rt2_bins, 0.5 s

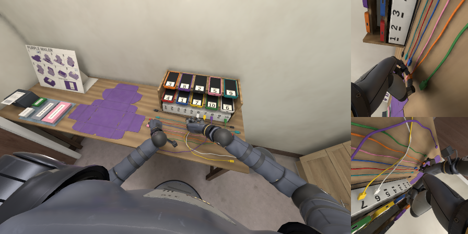R 507 12 124, 93 31 -20, -37 76 -53, 0, tips 21 44 80, 17 47 124, 6 43 74, -10 41 66, -22 38 59. L 435 245 12, 6 58 -81, -100 0 -7, 4, tips 18 -34 105, 18 -61 108, 6 -45 63, -10 -42 56, -22 -41 51. Base. Head 14 55. Camera 120 17 666, 56 14 -82, 24 -97 0

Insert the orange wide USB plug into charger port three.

0 128 128 128 128 128 128 255 128 128 128 128 128 128 128 128 128 128 128 128 128 128 128 128 128 130 128 128 127 255 128 128 128 128 128 128 128 128 129 128 128 129 128 128 129 128 128 128 128 128
